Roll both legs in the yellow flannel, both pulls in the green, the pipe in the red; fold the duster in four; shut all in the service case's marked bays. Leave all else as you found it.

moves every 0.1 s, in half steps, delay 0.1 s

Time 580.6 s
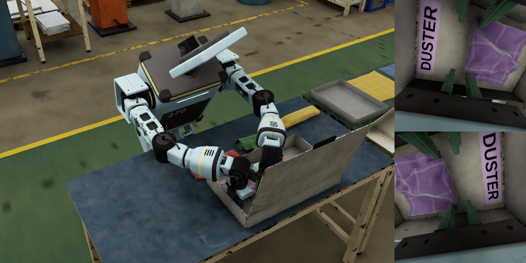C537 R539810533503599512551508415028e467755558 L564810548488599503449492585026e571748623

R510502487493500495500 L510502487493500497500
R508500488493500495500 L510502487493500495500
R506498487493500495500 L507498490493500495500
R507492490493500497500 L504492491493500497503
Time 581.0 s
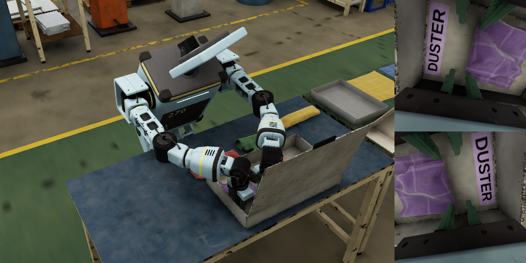C537 R541811530506600507552502414028e467755558 L566811545492600497448498586026e570748623

R506484492493500497500 L506484492495500498500
R504478495495500496503 L502478495495500496505
R497470501497500497500e484478491 L497470503e516472509
R492462512496500498504 L492462512496500498504e526462516
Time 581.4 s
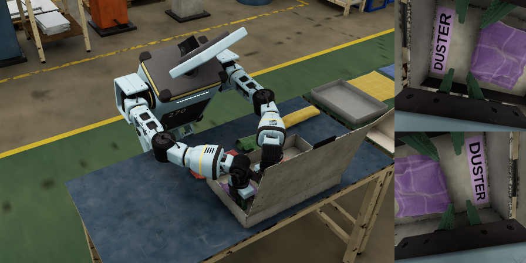C537 R542808529509600502552497414031e466754557 L567808543494600493448503586031e572746624

R486450522496500498500 L490452522
R483442529498500499504 L484444530498500499504
R480440530498500499500 L481442533498500499500
R479448532 L480446530498500499500
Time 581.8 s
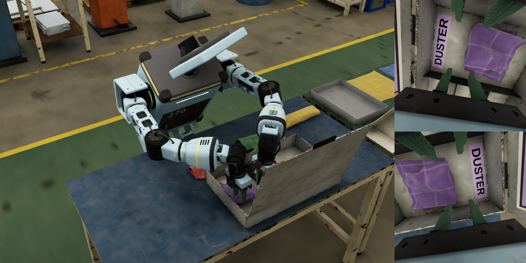C537 R540797533511599499551494414039e460748554 L565797548496599491449506586039e579737628

R484458526 L485458524
R490472517500500500500 L490472517
R495486507 L494486508
L499496502500500500500
